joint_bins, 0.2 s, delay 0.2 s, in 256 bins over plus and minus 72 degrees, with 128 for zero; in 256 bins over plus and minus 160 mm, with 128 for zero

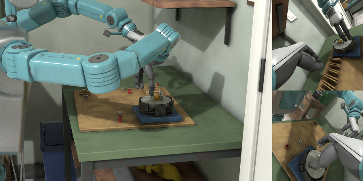R joints 110 64 -79 90 124 -86 -61, 525 -297 116, 1 0 -100, -1 100 0, 70, tips 15 7 124, 23 92 126, 6 91 125. L joints 133 5 -110 77 -75 29 -163, 620 -131 158, 15 -21 -97, -53 80 -26, 1, tips 16 -35 124, 16 -59 125, 7 -43 74. Torso joints 138. Base. Camera -153 -1614 561, 42 86 -29, 90 -44 1

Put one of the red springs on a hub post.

125 131 129 134 130 124 118 93 128 132 128 128 122 128 128 122 128 128 128 128 128 128 128 128 4 128 128 128 128 128 128 128 128 128 128 128 128 128
